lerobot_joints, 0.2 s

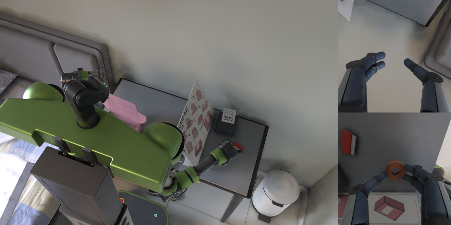R joints 36 -2 100 27 -67 133, 453 -438 87, 1 -3 -100, -99 -11 -1, 33, tips 0 -24 145, 12 28 147, -12 23 146. L joints 25 0 138 0 -89 -89, 533 336 389, 80 -33 -50, 10 90 -43, 40, tips 0 29 145, 12 -28 147, -12 -28 146. Torso joints 686. Base. Camera -331 -396 1633, 51 19 -84, 36 -93 1
{"right_j1.pos": 36.1, "right_j2.pos": -1.9, "right_j3.pos": 99.7, "right_j4.pos": 27.2, "right_j5.pos": -67.2, "right_j6.pos": 133.0, "right_grip.pos": 26, "right_thumb_x.pos": 0.0, "right_thumb_y.pos": -24.4, "right_thumb_z.pos": 144.9, "right_index_x.pos": 11.5, "right_index_y.pos": 27.8, "right_index_z.pos": 146.5, "right_middle_x.pos": -11.5, "right_middle_y.pos": 23.2, "right_middle_z.pos": 145.6, "left_j1.pos": 25.5, "left_j2.pos": -0.3, "left_j3.pos": 138.2, "left_j4.pos": 0.1, "left_j5.pos": -89.2, "left_j6.pos": -89.3, "left_grip.pos": 31, "left_thumb_x.pos": 0.0, "left_thumb_y.pos": 28.8, "left_thumb_z.pos": 145.1, "left_index_x.pos": 11.5, "left_index_y.pos": -28.1, "left_index_z.pos": 146.6, "left_middle_x.pos": -11.5, "left_middle_y.pos": -28.0, "left_middle_z.pos": 146.3, "t1.pos": 686.0, "forward.pos": 0.0, "left.pos": 0.0, "turn_left.pos": 0.0}

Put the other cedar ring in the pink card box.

{"right_j1.pos": 29.6, "right_j2.pos": -9.5, "right_j3.pos": 112.5, "right_j4.pos": 24.8, "right_j5.pos": -67.6, "right_j6.pos": 123.3, "right_grip.pos": 14, "right_thumb_x.pos": 0.0, "right_thumb_y.pos": -17.1, "right_thumb_z.pos": 142.4, "right_index_x.pos": 11.5, "right_index_y.pos": 18.8, "right_index_z.pos": 144.5, "right_middle_x.pos": -11.5, "right_middle_y.pos": 19.7, "right_middle_z.pos": 144.7, "left_j1.pos": 25.5, "left_j2.pos": -0.3, "left_j3.pos": 138.2, "left_j4.pos": 0.1, "left_j5.pos": -89.2, "left_j6.pos": -89.4, "left_grip.pos": 31, "left_thumb_x.pos": 0.0, "left_thumb_y.pos": 28.8, "left_thumb_z.pos": 145.0, "left_index_x.pos": 11.5, "left_index_y.pos": -27.4, "left_index_z.pos": 146.5, "left_middle_x.pos": -11.5, "left_middle_y.pos": -27.6, "left_middle_z.pos": 146.3, "t1.pos": 686.0, "forward.pos": 0.0, "left.pos": 0.0, "turn_left.pos": 0.0}
